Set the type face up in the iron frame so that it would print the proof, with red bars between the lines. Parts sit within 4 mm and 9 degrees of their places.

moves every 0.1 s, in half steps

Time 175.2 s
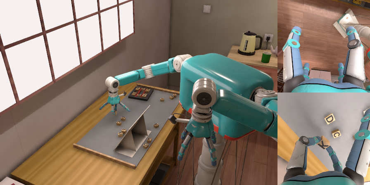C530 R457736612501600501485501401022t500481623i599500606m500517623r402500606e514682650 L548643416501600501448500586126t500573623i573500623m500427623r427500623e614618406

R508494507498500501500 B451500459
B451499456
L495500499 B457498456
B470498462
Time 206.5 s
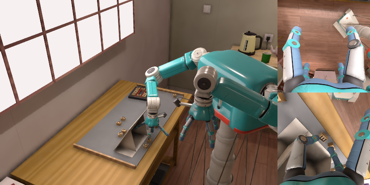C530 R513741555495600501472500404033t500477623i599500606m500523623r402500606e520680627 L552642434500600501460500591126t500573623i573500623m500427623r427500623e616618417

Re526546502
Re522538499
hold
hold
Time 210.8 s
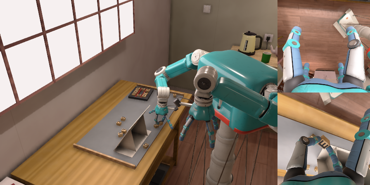C530 R527738584494600503419497441023t500481624i599500606m500517623r402500606e537691651 L552642434500600501460500591126t500573623i573500623m500427623r427500623e616619417

R472504630498592504500
R472504630496590505500
R472502630496590505500
R472502630496592505500
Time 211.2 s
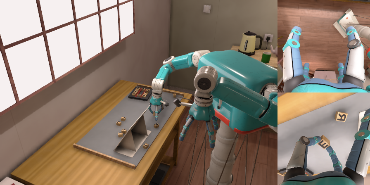C530 R521739613493600505400493506023t500481624i599500606m500517623r402500606e552681674 L552642434500600501459500591126t500573623i573500623m500427623r427500623e616619417

R472504627497590507500
R472504630497590507500
R473502629495588506500
R473502629495584506500
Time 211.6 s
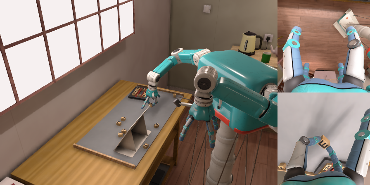C530 R515740641492600506427490568023t500481624i599500606m500517623r402500606e567670687 L552642434501600501459500591126t500573623i573500623m500427623r427500623e616619417

R472502630499560506500
R473502632502530503500
R474500630503492500500
R476498629506460498500
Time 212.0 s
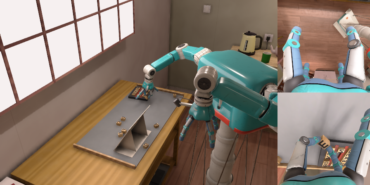C530 R508741670492599507436489576023t500481624i599500606m500517623r402500606e576663691 L552642434500600501460500591126t500573623i573500623m500427623r427500623e616619417

R476498629508446497500
R474500626508444497500
R476500619508444497500
R480498607506450498500
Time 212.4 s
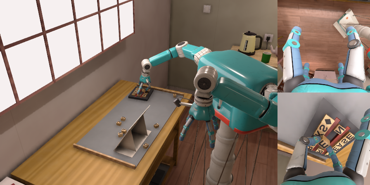C530 R503741697491599509411488544023t500481624i599500606m500517623r402500606e575660692 L552642434500600501459500591126t500573623i573500623m500427623r427500623e616619417

R487498572504466499500
R495500538504482499500
R498498514
hold
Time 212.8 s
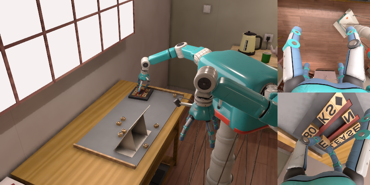C530 R501741705490599510406488533023t500481624i599500606m500517623r402500606e573661691 L552642434500600501459500591126t500573623i573500623m500427623r427500623e616619417

hold
hold
R500500500499498498500
R497504502498496497500
R496506501498496497500
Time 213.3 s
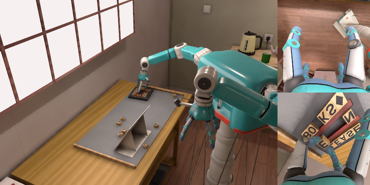C530 R501742705492599509406489531023t500481624i599500606m500517623r402500606e572662691 L552642434500600500459500591126t500573623i573500623m500427623r427500623e616619417

R496506501498498497500
R498510501
R502516499
R502514499
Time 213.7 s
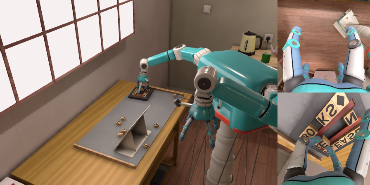C530 R501745705493599508405491531023t500481624i599500606m500517623r402500606e571665690 L552642434500600500460500591126t500573623i573500623m500427623r427500623e616619417

R501508502
R501506502
R503504500
R501502502499500496500
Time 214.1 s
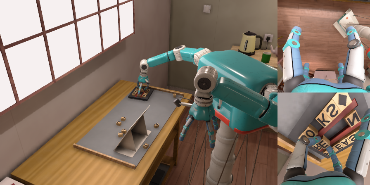C530 R501747705493599508405491531023t500481624i599500606m500517623r402500606e571666689 L552642434500600500460500591126t500573623i573500623m500427623r427500623e616619417

R501502504499500491500
R499502506498500490500
R498502504496500488500
R498502501496500488500
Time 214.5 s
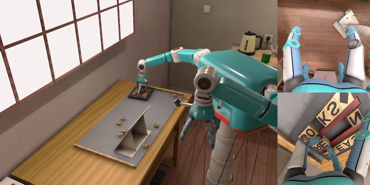C530 R500748706502600506405500531023t500481624i599500606m500517623r402500606e566668687 L552642434500600500460500591126t500573623i573500623m500427623r427500623e616619417

R498500501498500490500
R500498500
hold
hold
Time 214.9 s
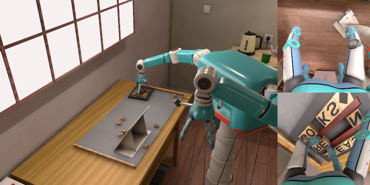C530 R500748706505600505405504531023t500481624i599500606m500517623r402500606e563669685 L552642434500600500459500591126t500573623i573500623m500427623r427500623e616619417

hold
Rt500491500m500508500
Rt500487499m500509499
Rt500485499
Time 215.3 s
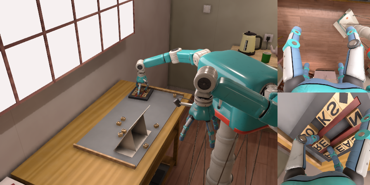C530 R500748706505600505405503531034t500475622i599500606m500523622r402500606e563669685 L552642434500600500459500591126t500573623i573500623m500427623r427500623e616619417

Rt500493500m500504500
Rt500497502m500501502
Rt500501504m500499503
Rm500496502
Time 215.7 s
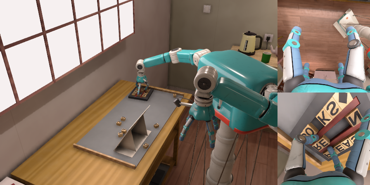C530 R500748706505600505405503531034t500475624i599500606m500523624r402500606e563669685 L552642434500600501460500591126t500573623i573500623m500427623r427500623e616619417

Rm500497502
Rm500497501
Rt500498501m500500499
Rm500501498
Rt500498501
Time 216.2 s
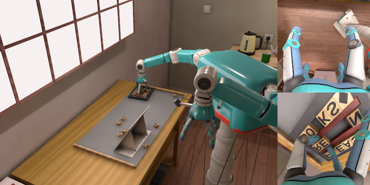C530 R500748706505600505405504531030t500477624i599500606m500520624r402500606e563669685 L552642434500600501460500591126t500573623i573500623m500427623r427500623e616619417

R500498500
R500490500m500501500
R502480499m500501500
R503466490498498501500
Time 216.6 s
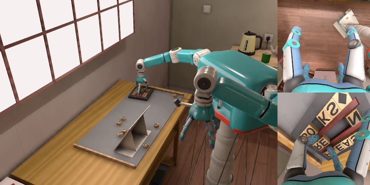C530 R500746706505600505405504531033t500475625i599500606m500521623r402500606e563668686 L552642434500600500460500591126t500573623i573500623m500427623r427500623e616619417

R507460475498496501500m500501500
R515468441501494502500m500501500
R524480405501490502500m500501500
R529488384498488501500e524472513
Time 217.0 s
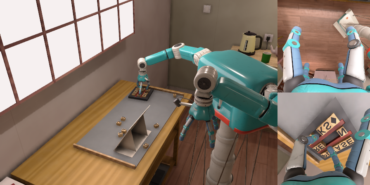C530 R502740696504600506404503527034t500475625i599500606m500522623r402500606e569661690 L552642434500600500460500591126t500573623i573500623m500427623r427500623e616619417

R530490376498488501500e510476508
R531490370498488501500
R533492369498486501500
R532490372498486501500
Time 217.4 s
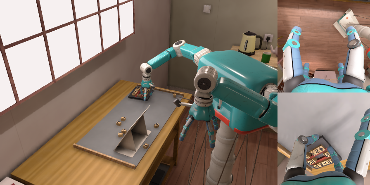C530 R510739665502600506401502516035t500475625i599500606m500523623r402500606e570658691 L552642434500600500459500591126t500573623i573500623m500427623r427500623e616619417

R530490372497486502500
R530490372497486502500
R531490370498486501500
R531490370498488501500
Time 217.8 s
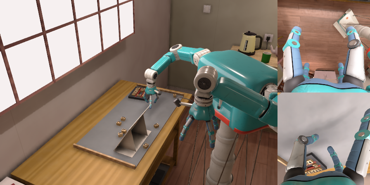C530 R516737637500600505400500506035t500475625i599500606m500523623r402500606e563665687 L552642434500600500460500591126t500573623i573500623m500427623r427500623e616619417

R531492370498488501500
R531492373498486501500
R532490372498486501500
R532490372498486501500
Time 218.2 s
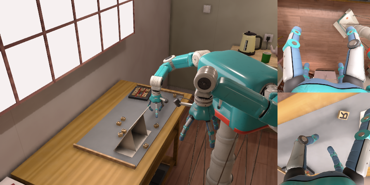C530 R523735608499600504400499496035t500475625i599500606m500523623r402500606e551682673 L552642434500600500460500591126t500573623i573500623m500427623r427500623e616619417

R531490370498486501500e437562397
R531490370500488500500e421528392
R532490372501488502500e409494388
R532490372500486503500e416484378
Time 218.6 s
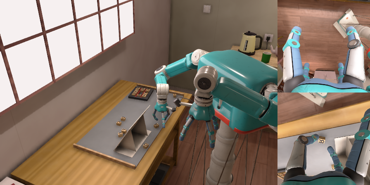C530 R530734580497600504401497486035t500475625i599500606m500523623r402500606e534689649 L552642434500600500459500591126t500573623i573500623m500427623r427500623e616618417

R529490374498484501500e432482372
R516494384500478500500e454488379
R494502397500470500500e472492395
R454514420500450500500
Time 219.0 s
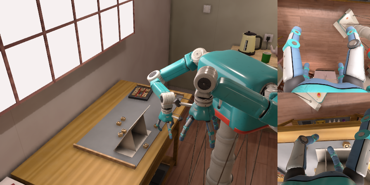C530 R532733554495600504405497469035t500475625i599500606m500523623r402500606e523686623 L552643434500600500459500591126t500573623i573500623m500427623r427500623e616618417

R416524447500432497500
R400528463502426496500
R404526472502432499500
R434516483500452500500e496492481
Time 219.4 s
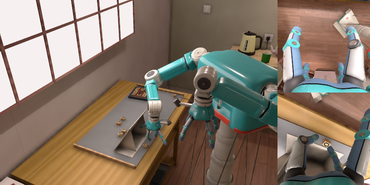C530 R512740544495600504432500426035t500475625i599500606m500523623r402500606e519679614 L552642434500600500460500591126t500573623i573500623m500427623r427500623e616618417

R465508493500474500500
hold
R498498501
hold
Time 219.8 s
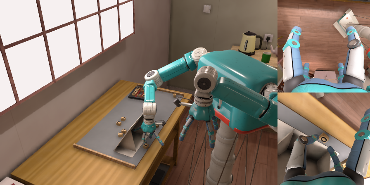C530 R508741543495600504441500419035t500475625i599500606m500523623r402500606e519679612 L552642434500600500460500591126t500573623i573500623m500427623r427500623e616618417

R501496502500500500500
hold
hold
Re508516501
Re516530501
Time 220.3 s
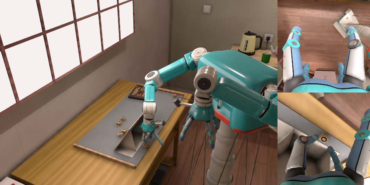C530 R508741543495600504442500419035t500475625i599500606m500523623r402500606e519681613 L552643434500600501459500591126t500573623i573500623m500427623r427500623e616618417

Re517530500
hold
hold
R500498500
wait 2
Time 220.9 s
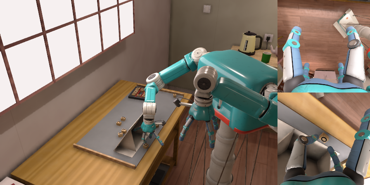C530 R507741543495600504441500419035t500475625i599500606m500523623r402500606e522684612 L552642434500600501460500591126t500573623i573500623m500427623r427500623e616618417

R498504501
R496514501500498500500
R492526499
R489534498500496500500
